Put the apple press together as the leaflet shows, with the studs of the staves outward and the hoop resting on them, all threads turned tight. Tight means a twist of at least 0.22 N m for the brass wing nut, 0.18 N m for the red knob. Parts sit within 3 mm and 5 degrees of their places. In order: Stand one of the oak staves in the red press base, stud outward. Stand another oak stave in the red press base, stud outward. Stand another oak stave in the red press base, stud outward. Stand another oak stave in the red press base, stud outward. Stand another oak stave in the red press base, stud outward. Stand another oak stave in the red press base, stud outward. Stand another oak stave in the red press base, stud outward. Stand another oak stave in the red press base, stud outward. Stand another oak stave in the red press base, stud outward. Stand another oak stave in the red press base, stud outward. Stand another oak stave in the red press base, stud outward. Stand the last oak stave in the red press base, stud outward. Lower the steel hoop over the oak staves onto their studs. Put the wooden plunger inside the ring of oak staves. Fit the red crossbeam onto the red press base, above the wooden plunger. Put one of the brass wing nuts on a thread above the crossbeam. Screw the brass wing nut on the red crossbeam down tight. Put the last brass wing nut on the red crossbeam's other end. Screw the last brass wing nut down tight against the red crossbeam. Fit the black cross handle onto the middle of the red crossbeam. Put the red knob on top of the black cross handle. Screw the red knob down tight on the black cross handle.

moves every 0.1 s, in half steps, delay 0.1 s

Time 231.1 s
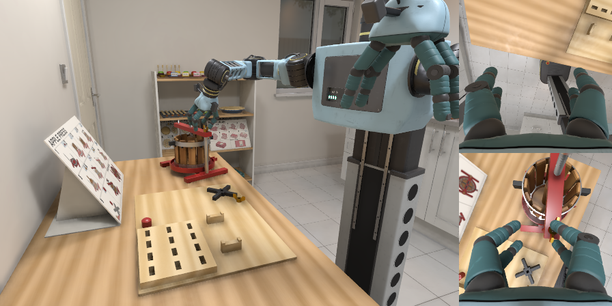C516 R469549516468588536574500567044t519470631i519530631m481536632r481470631e523498563 L556511349500600500448500586112t519566631i519434631m481434631r481566631e627481339

R506480509487436482500e563482537
R509492517481396471500t500512500i500488500m500504500r500512500
R509498521480372465500t500504499i500494498m500488499r500505499
R509500521486362462500t500512495i500481492m500470494r500518493
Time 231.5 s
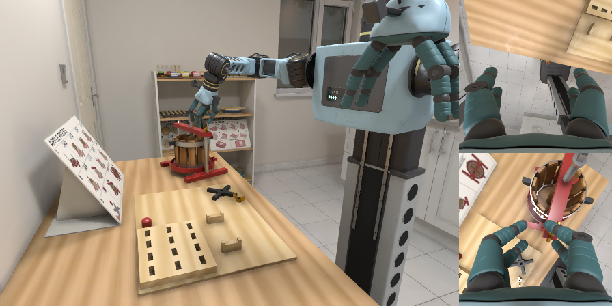C516 R469545516468592523555498584022t519481631i519520631m481536631r481480631e530496567 L556511349500600500448500586112t519566631i519434631m481434631r481566631e627481339

R507502519492358463500t500501500i500498500m500491500r500502500
R505502517499358466500m500490501e511502504
R504502515505358471500t500506498i500492497m500492497r500509497e489510498
R506502515510356476500t500498501i500504502m500498501r500497502
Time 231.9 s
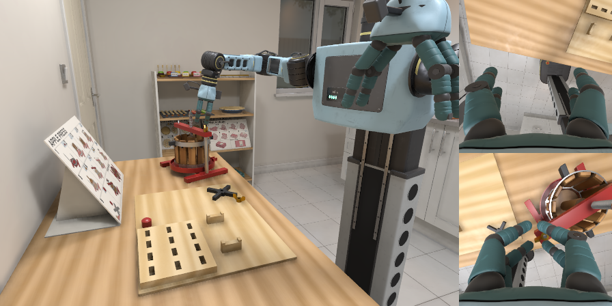C516 R471546519481598498482498598010t519486630i519512629m481520630r481487629e538494570 L556511349500600500448500586112t519566631i519434631m481434631r481566631e627481339

R508502515513356482500m500499501
R510502515514356488500
R510502515513356492500
R510500515511356494500r500498500
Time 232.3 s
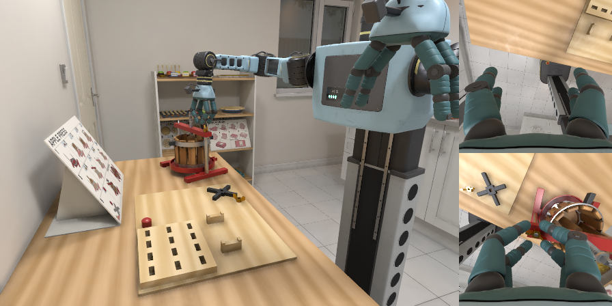C516 R472547521496600496418499557014t519485631i519514631m481516631r481486631e535495569 L556511349500600500448500586112t519566631i519434631m481434631r481566631e627481339

R510500515510356496500
R510500513506380499500
R507500509502422500500e502508502
Re502508502
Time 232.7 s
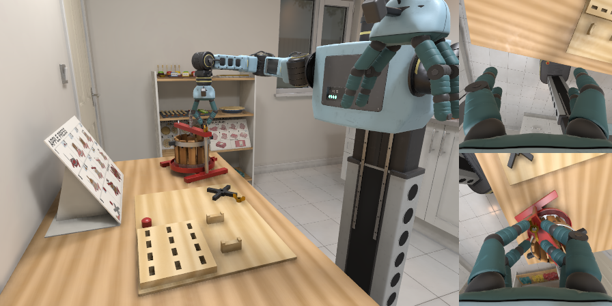C516 R473547523500600500401500485016t519484631i519516631m481516631r481484631e535495569 L556511349500600500448500586112t519566631i519434631m481434631r481566631e627481339

R504498501500486500500
R502498500
L502500500
hold
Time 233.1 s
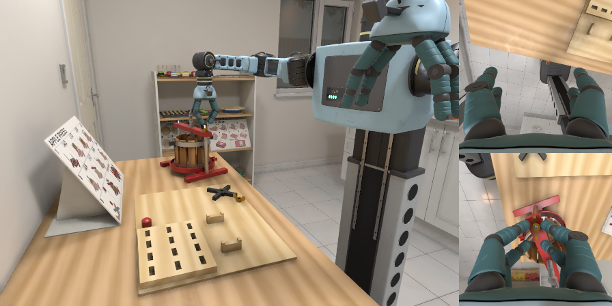C516 R473547524500600500405500469016t519484631i519516631m481516631r481484631e535495569 L556511349500600500448500586112t519566631i519434631m481434631r481566631e627481339

R502502500
R502506500
R502514500500496500500
R502520500500486500500
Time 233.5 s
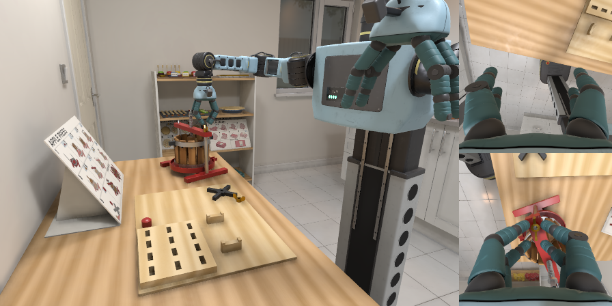C516 R473548524500600500405500469016t519484631i519516631m481516631r481484631e535496569 L556511349500600500448500586112t519566631i519434631m481434631r481566631e627481339

R502526502500482502500
R502526502
R502522502t500505500i500495500m500495500r500505500
R504514499500498500500
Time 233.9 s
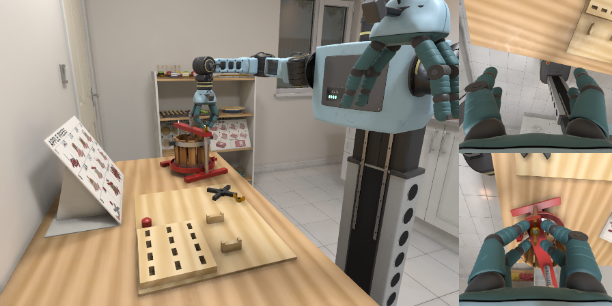C516 R473552524500600500408500461016t519484631i519516631m481516631r481484631e535495569 L556511349500600500448500586112t519566631i519434631m481434631r481566631e627481339

Rt500505500i500494500m500495500
Rt500505500i500494500m500495500r500505500
Rt500505500i500495500m500495500r500505500
Rt500505500i500494500m500495500
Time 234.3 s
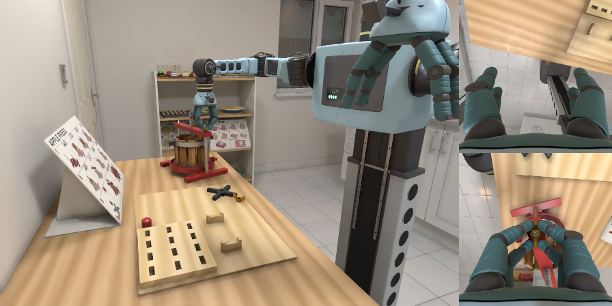C516 R473553524500600500408500461003t519491631i519509631m481510631r481490631e535495569 L556511349500600500448500586112t519566631i519434631m481434631r481566631e627481339

R502498502500514500500t500500499i500499500m500495500r500499500
R502498502500542500500t500511494i500482491m500484492r500516492
R502500500500566500500t500522487i500468478m500469479r500531480
R502498500500582500500t500529481i500460466m500461467r500539468
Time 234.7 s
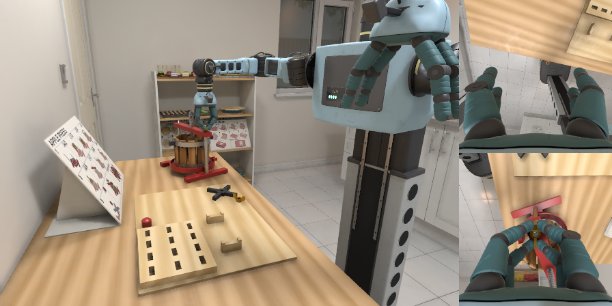C516 R473553524500600500405500467000t519492631i519508632m481508632r481491631e535495569 L556511349500600500448500586112t519566631i519434631m481434631r481566631e627481339

R502498502500582500500i500461467r500538469
R502498500500570500500i500462468
R502496500500558500500t500527482m500463469r500537470
R502496500500550502500
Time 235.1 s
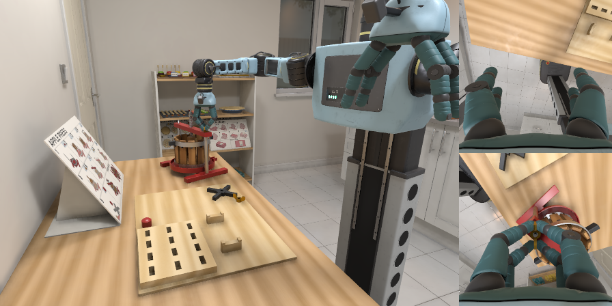C516 R473553524500600500401500513000t519493630i519507631m481506631r481493630e535495569 L556511349500600500448500586112t519566631i519434631m481434631r481566631e627481339

R502496500500548502500
R502496500500546500500
R502496500500546500500
R502496500500546500500
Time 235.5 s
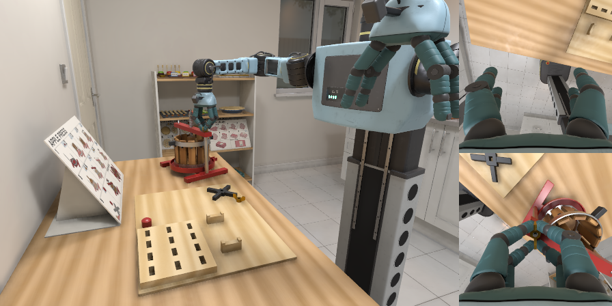C516 R473553524500600500408500539000t519493630i519507631m481506631r481493630e535495569 L556511349500600500448500586112t519566631i519434631m481434631r481566631e627481339

R502496500500546500500
R502496500500546500500e498508500
R502496500500546500500
R502496500500546500500
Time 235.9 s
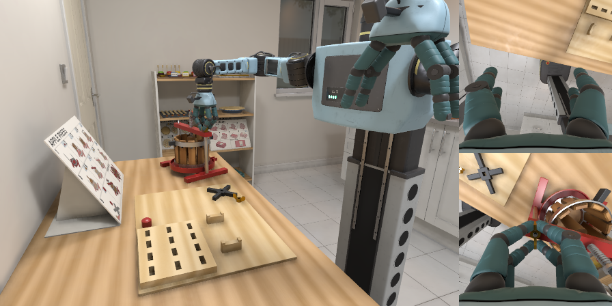C516 R473553524500600500420500560000t519493630i519507631m481506631r481493630e535495569 L556511349500600500448500586112t519566631i519434631m481434631r481566631e627481339

R502496500500546500500
R502496500500546502500
R502496500500546502500
R502496500500546500500
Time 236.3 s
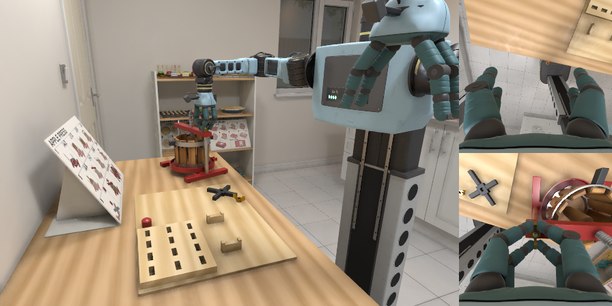C516 R473553524500600500438500578000t519493630i519507631m481506631r481493630e535495569 L556511349500600500448500586112t519566631i519434631m481434631r481566631e627481339

R502496500500546500500
R502496500500546500500
R502496500500546500500
R502496500500546500500
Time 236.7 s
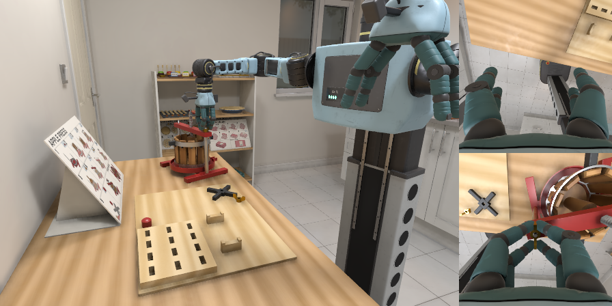C516 R473553524500600500459500591000t519493630i519507631m481506631r481493630e535495569 L556511349500600500448500586112t519566631i519434631m481434631r481566631e627481339

R502496500500546500500t500527483m500462468
R502496500500546502500
R502496500500546502500
R502496500500546500500
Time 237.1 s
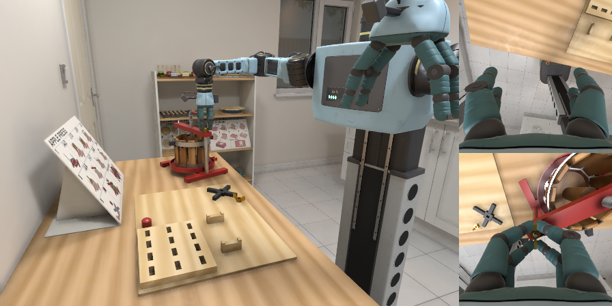C516 R473553524500600501483499599000t519493630i519507631m481506631r481493630e535495569 L556511349500600500448500586112t519566631i519434631m481434631r481566631e627481339

R502496500498546500500
R502496500498546500500
R502496500500546502500
R502496500500546500500
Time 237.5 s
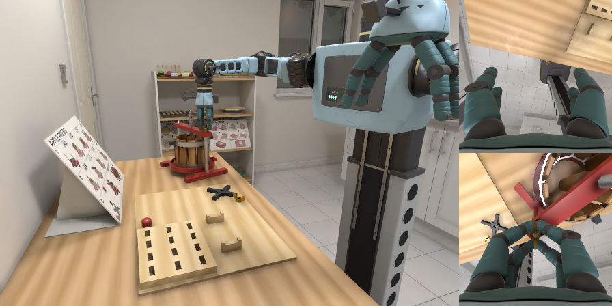C516 R473553524500600500508500600000t519493630i519507631m481506631r481493630e535494569 L556511349500600500448500586112t519566631i519434631m481434631r481566631e627481339

R502496500500546500500
R502496500500546500500e498508500
R502496500500546502500
R502496500500546502500
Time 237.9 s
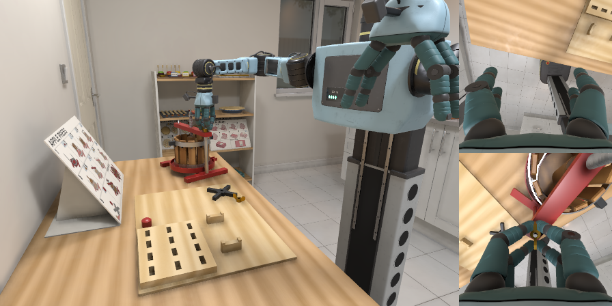C516 R473553524500600500533500594000t519493630i519507631m481506631r481493630e535494569 L556511349500600500448500586112t519566631i519434631m481434631r481566631e627481339

R502496500500546500500
R502496500500546500500
R502496500500546500500
R502496500500546500500
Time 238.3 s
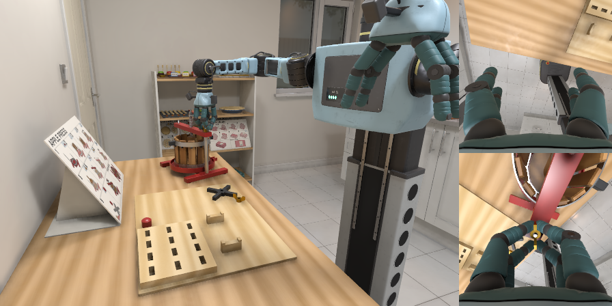C516 R473553524500600500555500583000t519493630i519507631m481506631r481493630e535495569 L556511349500600500448500586112t519566631i519434631m481434631r481566631e627481339

R502496500500546500500
R502496500500546500500
R502496500500546502500
R502496500500546502500
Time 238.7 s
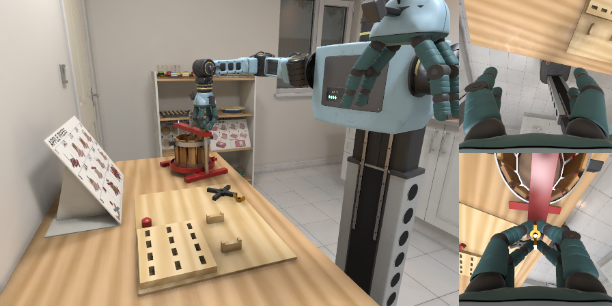C516 R473553524500600500572499569000t519493630i519507631m481506631r481493630e535495569 L556511349500600500448500586112t519566631i519434631m481434631r481566631e627481339

R502496500500546502500
R502496500500546500500
R502496500500538500500
hold
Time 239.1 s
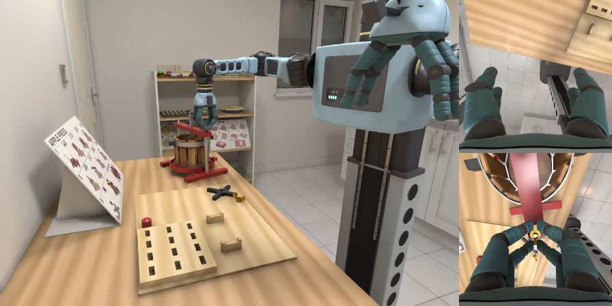C516 R473553524500600500589500546000t519493630i519507631m481506631r481493630e535494569 L556511349500600500448500586112t519566631i519434631m481434631r481566631e627481339

R502496500500512500500
Rt500526484m500462467
hold
hold
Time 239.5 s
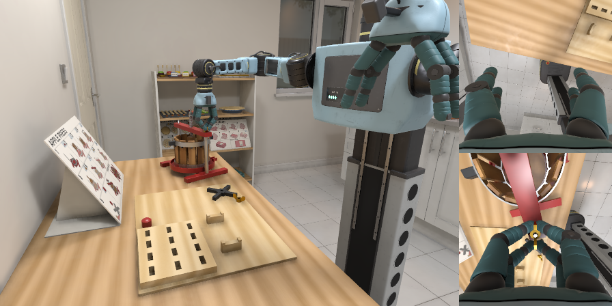C516 R473553524501600500592499539000t519493630i519507631m481506631r481493630e535494569 L556511349500600500448500586112t519566631i519434631m481434631r481566631e627481339

R502484500t500520489i500469478m500469477r500530480
R502474500t500507497i500488494m500488494r500511495
R502466500500490502500t500499500i500501500m500501500r500499500
R502462500500474502500t500497500i500503500m500503500r500497500
R504468499500432502500t500495499i500504499m500504499r500495499
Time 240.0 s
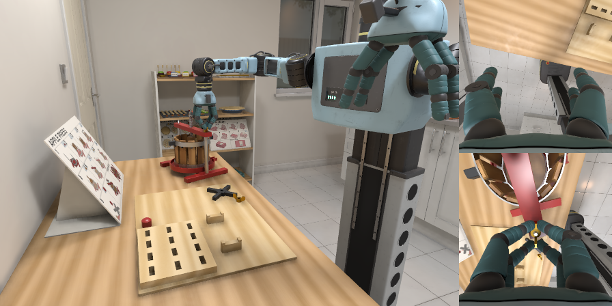C516 R473551524500600500591500541001t519492631i519510632m481509632r481491631e535494569 L555511349500600500448500586112t519566631i519434631m481434631r481566631e627481339

R504486499500392500500t500491500i500509499m500510499r500492500e496508499
R502496500500362500500i500508500m500508500
R500500500500348500500t500495501r500495501
R502500500500342500500
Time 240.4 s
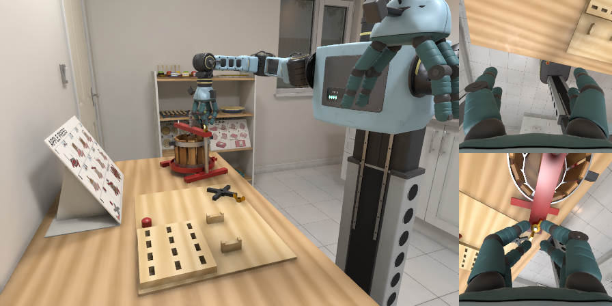C516 R473548524500600500555500583016t519484630i519516631m481516631r481485631e535495569 L556511349500600500448500586112t519566631i519434631m481434631r481566631e627481339

R504498501500340500500
R504498499500340500500r500499500
R502498500500340500500e498506500
R502498500500340500500
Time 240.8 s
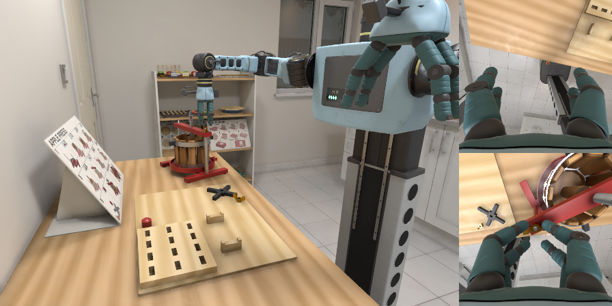C516 R473548524500600500472500596019t519483631i519517631m481517631r481483631e535494569 L556511349500600500448500586112t519566631i519434631m481434631r481566631e627481339

R500498502500340500500
R502498502500342500500
R502500502500342500500
R502502500500340500500
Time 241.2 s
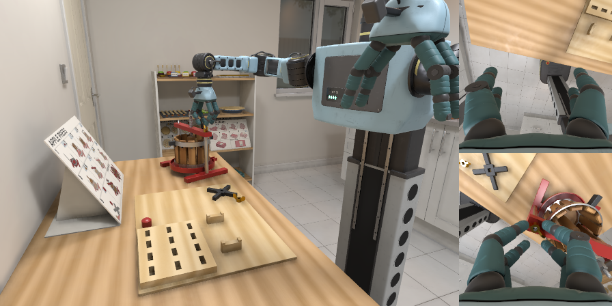C516 R473548524500600500409500541019t519483631i519517631m481517631r481483631e535495569 L556511349500600500448500586112t519566631i519434631m481434631r481566631e627481339

R502508500500348500500e498506500
R502520500500388500500
R502530500t500505500i500495500m500495500r500505500
R502526500500472500500
